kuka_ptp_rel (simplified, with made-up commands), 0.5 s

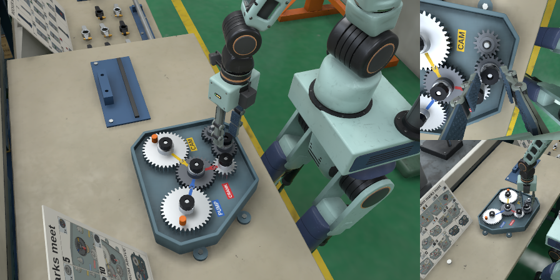R joints -12 9 -19 146 6 26 -127, 298 -32 101, 0 -1 -100, -91 -42 0, 40. Torso joints 405. Base. Camera 605 551 828, -27 -60 -75, -94 34 7

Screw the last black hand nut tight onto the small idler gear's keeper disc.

GRIP(18.2)
